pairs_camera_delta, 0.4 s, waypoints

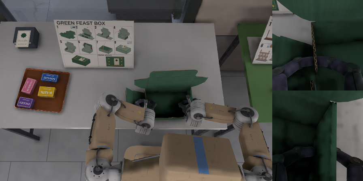R 304 54 1344, 12 -37 92, 96 -20 -20, 7, tips 0 -13 128, 0 11 130. L 59 52 1326, 10 -53 84, 100 5 -8, 0, tips 0 3 129, 0 -13 130. Base. Camera 1297, 1 -34 -94

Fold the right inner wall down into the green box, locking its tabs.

R: position x=+1 y=+0 z=-5 rotation rx=-2.5 ry=-6.3 rz=+8.5 grip=-7 thumb thumb_x=+0 thumb_y=+3 thumb_z=-1 index index_x=+0 index_y=-11 index_z=-5 | L: position x=+2 y=+0 z=+1 rotation rx=+0.1 ry=+0.0 rz=+0.0 grip=+1 thumb thumb_x=+0 thumb_y=-6 thumb_z=-4 index index_x=+0 index_y=+11 index_z=-6 | base forward=+0 left=+0 turn_left=+0.0
